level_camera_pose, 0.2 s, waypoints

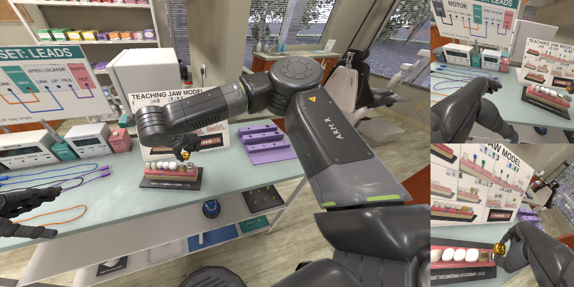R -101 377 360, -3 100 1, 46 0 89, 14, tips 16 27 124, 15 67 125, 7 45 63, -10 43 56, -22 42 50. L -370 340 145, 58 71 41, 58 0 -81, 96, tips 15 12 123, 21 -106 124, 4 -106 125, -13 -107 122, -28 -104 102. Base. Head -21 39. Camera 511, 1 66 75, 100 -2 0
R475594340497600501546500589014t500500500i500500500m500500500r500500500l500500500 L408585286558571541558500419096t500500500i500500500m500500500r500500500l500500500 B500500500 E500500

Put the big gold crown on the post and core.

R470598338499600500544500590000t499513497i502486496m500499501l501499500
